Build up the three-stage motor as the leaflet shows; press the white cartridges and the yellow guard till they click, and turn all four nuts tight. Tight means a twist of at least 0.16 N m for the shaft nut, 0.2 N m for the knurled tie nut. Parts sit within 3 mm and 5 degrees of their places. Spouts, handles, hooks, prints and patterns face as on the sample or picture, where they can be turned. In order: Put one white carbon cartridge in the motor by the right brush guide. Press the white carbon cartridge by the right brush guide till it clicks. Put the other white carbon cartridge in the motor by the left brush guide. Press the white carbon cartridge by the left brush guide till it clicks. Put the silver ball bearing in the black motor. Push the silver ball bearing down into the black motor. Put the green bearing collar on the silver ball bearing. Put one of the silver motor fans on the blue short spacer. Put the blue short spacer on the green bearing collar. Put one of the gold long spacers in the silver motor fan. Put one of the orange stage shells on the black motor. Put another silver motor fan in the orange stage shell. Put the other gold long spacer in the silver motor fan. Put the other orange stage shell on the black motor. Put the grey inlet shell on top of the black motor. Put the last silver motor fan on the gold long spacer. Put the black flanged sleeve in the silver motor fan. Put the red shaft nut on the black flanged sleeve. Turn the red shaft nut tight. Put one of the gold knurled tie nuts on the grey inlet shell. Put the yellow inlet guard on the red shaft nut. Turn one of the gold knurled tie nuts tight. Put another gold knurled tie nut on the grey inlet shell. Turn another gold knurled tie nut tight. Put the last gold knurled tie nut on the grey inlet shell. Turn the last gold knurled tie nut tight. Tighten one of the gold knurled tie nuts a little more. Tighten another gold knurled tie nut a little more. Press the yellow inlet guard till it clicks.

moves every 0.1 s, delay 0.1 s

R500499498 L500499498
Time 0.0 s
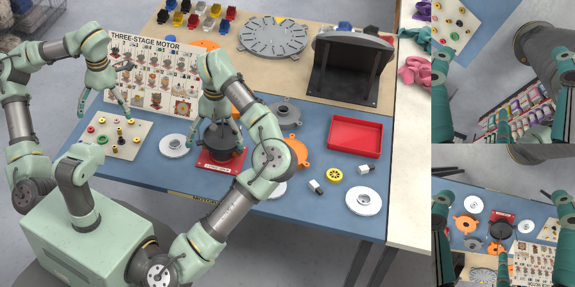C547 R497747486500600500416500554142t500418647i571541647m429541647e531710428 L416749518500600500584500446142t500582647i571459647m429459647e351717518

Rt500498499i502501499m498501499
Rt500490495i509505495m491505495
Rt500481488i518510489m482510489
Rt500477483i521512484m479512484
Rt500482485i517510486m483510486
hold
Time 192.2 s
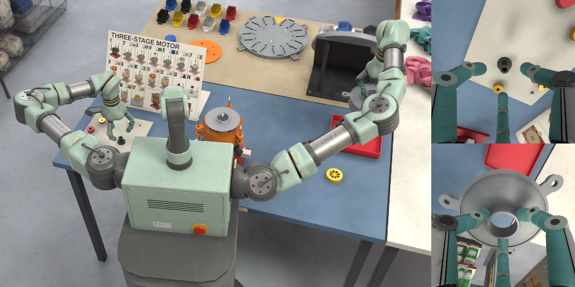C547 R627767549500600500591500458043t500471645i525514645m474515645e607727484 L404834574500600500431500572057t500537646i531482646m468481647e352761528

hold
hold
L501498499
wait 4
L499499499500499500500t500492500i493504500m508505500
Lt500496499i495503499m506504498
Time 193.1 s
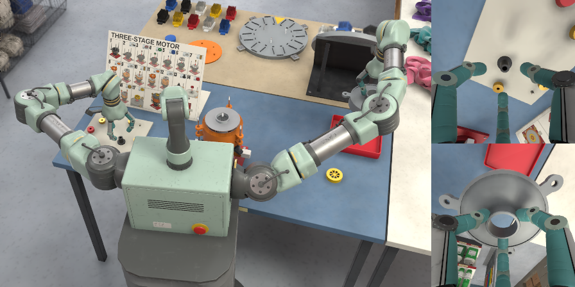C547 R627767549500600500591500458043t500471645i525514645m474515645e607727484 L404834574500600500431500572057t500537646i531482646m468481647e352761528

Lt500483495i478512492m522513491
Lt500496500i496502500m504503500
Li499501502m501500502
Lt500503502i503498503m497498503
Lt500485494i482511491m518510491
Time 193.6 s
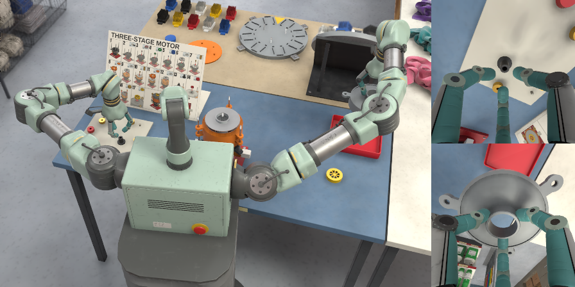C547 R627767549500600500591500458043t500471645i525514645m474515645e607727484 L404834574500600500430500572033t500526645i520488645m480488645e352761528

L499500499t500499501i501499501m499499501
L500507500t500494498i493504497m507504497
L500515500t500508504i511494505m489494505
L500522501500501500500
Rt499535480i462476471 L499525501t500505502
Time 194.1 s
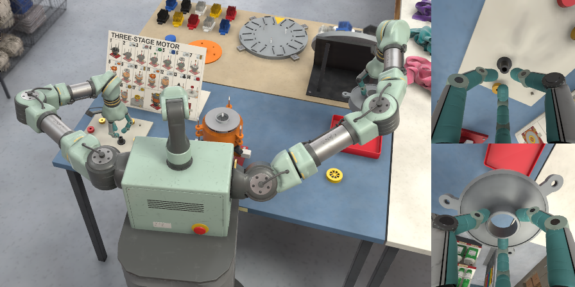C547 R627767549500600500591500458043t500471645i525514645m474515645e607727484 L404836574500600500430500572021t500521645i515491644m485491644e353762528

L500521501
L499517500i501499500
Rt499536479m543471462
L499504499
Rt499537479i461476470
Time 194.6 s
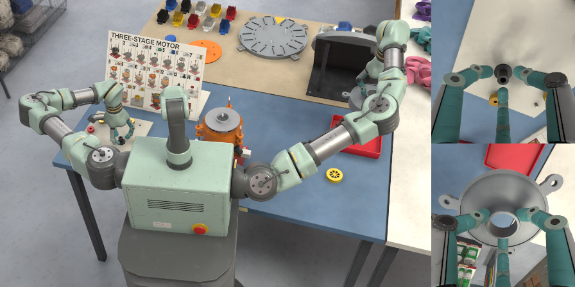C547 R627767549500600500591500458043t500470645i525514645m474515645e607727484 L404844575500600500431500572036t500526647i522487647m478487647e354766529

hold
Rt499536480m543471461
hold
Lt500492500i493504500m508504500
L500499499500499500500t500496499i498501499m502501499
Lt500495498i493504497m507504497
Lt500495500i496503500m505503500
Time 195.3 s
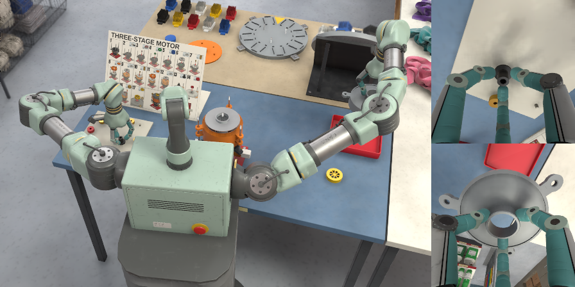C547 R627767549500600500591500458043t500470645i525514645m474515645e608727484 L404845575500600500430500572026t500521646i518490646m482489646e354766530

L499499499t500497501i498501501m503502501
Lt500498501i499501501
Lt500496500i496502500m503502500
Lt500497499i496502498m504503498
L500493499t500493497i491505496m509506495
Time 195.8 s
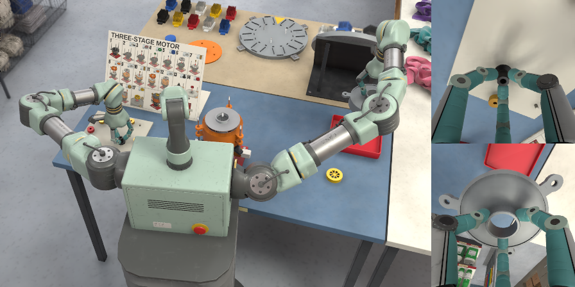C547 R627767549500600500591500458043t500470645i525514645m474515645e607727484 L404845575500600500430500572017t500516646i514492646m486492647e354766530

L501483499t500499500i499500500m501501500
L509471497501501500500t500496498i495503498m506503497
L523460494t500492496i490505495m511506494
L538454491t500490495i487507493m514507492
L549452490m513507493e524475522
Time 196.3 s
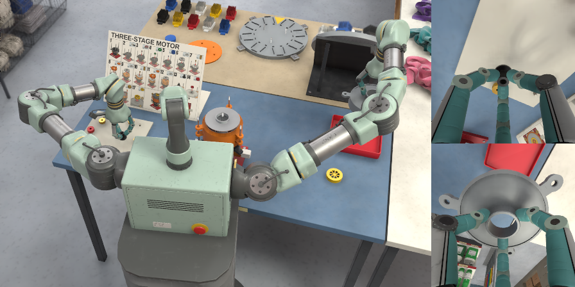C547 R627767549500600500591500458043t500470645i525514645m474515645e607727484 L408836574500600501431499572013t500514645i512493645m488493646e354763530

L553453489i489506494
L555455488
L555455487
L556455487
L555455487
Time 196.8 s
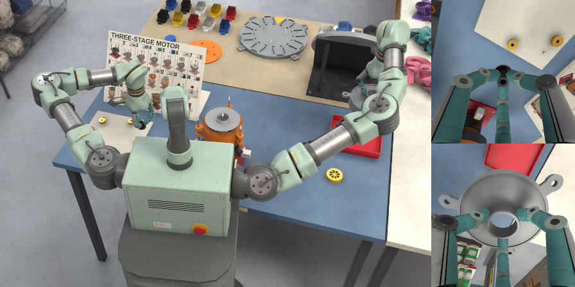C547 R627767549500600500591500458043t500470645i525514645m474515645e607727484 L430818570499600501431499572012t500514645i512494645m488493646e365753539

L555455488
L555455488
L555455488
L556455487
L556455487
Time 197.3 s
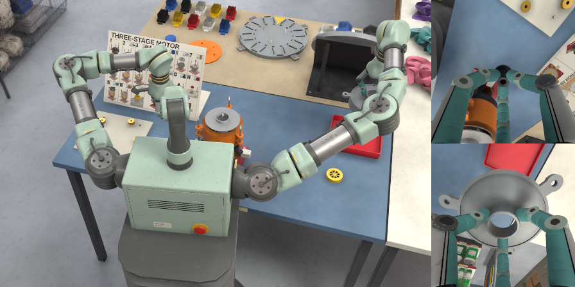C547 R627767549500600500591500458043t500470645i525514645m474515645e607727484 L455798565499600500431499572012t500514645i512494645m488493646e387740549

L557457487
L558461487
L562468487500500499500
L565477486i488505494m512508493
Rt499536480i461477471 L567486485
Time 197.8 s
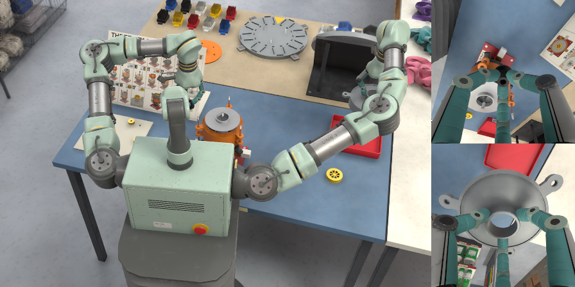C547 R627767549500600500591500458043t500470645i525514645m474515645e607727484 L477784561499600500431499572012t500514645i512494645m488493646e405732552

L567492485
L558499486
L542506490
L524509493
L510507497
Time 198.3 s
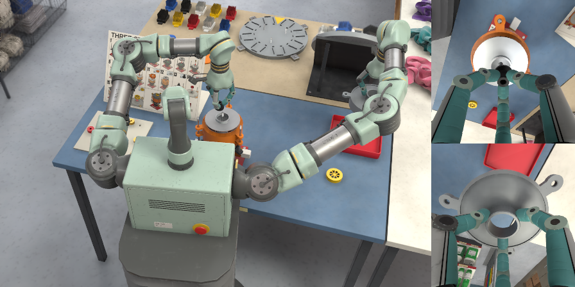C547 R627767549500600500591500458043t500470645i525514645m474515645e607727484 L502783557499600500431499572012t500514645i512493645m487493646e430729552

hold
L499500499
hold
hold
hold
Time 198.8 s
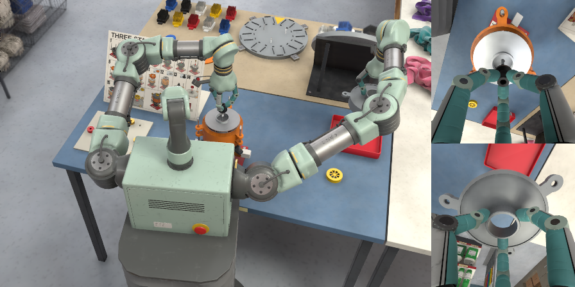C547 R627767549500600500591500458043t500470645i525514645m474515645e607727484 L503784556500600500431500572012t500514645i512493645m487493646e433731552

hold
hold
L497499499
hold
hold
hold
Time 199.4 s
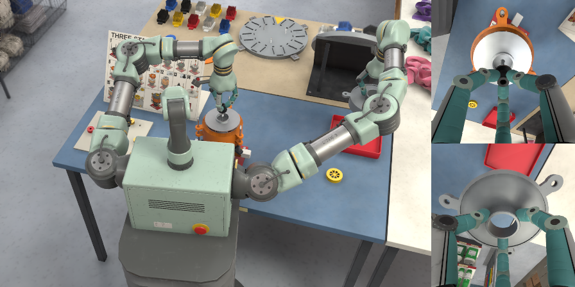C547 R627767549500600500591500458043t500470645i525514645m474515645e607727483 L503784556500600500431500572012t500514645i512493645m487493646e433731552

L499504499
L500508499
L500511499
Rt499536480i462477471m543471462 L499510499
L499507499
hold
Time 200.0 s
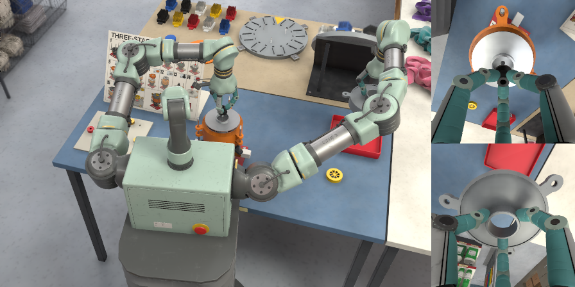C547 R627767549500600500591500458043t500470645i525514645m474515645e607727484 L503788556500600500431500572012t500514645i512493645m488493646e433733553

hold
hold
hold
L499505499
L499512499
L498519499
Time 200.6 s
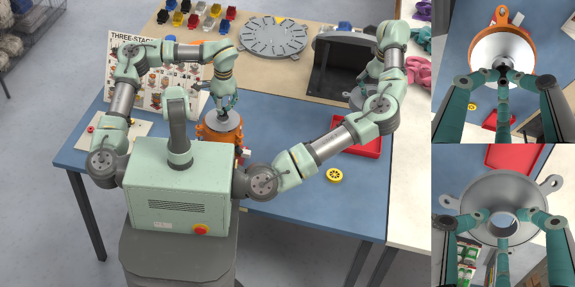C547 R627767549500600500591500458043t500470645i525514645m474515645e607727484 L503789556500600500431500572012t500514645i512493645m488493646e433734553

L498521499
L499518499t500495498i492502496m509505495
L499513499
L499507499
Lt500494497i490504495m510506495
